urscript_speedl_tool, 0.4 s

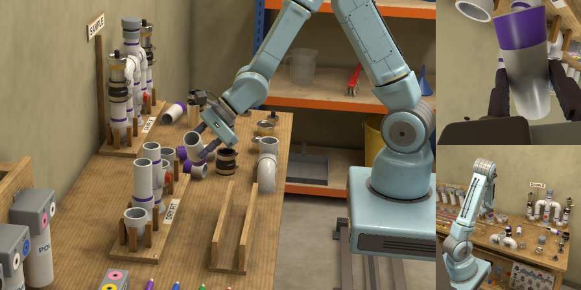R -41 725 1576, -72 64 -27, 61 40 -69, 41. Base. Camera 903, 1 42 91, 100 -3 0

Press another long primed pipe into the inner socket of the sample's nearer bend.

speedl(in_tool([0.003, -0.083, 0.011, 0.20, -0.38, 0.59]), a=5)
rq_move(163)
set_base([0.000, 0.000, 0.000])
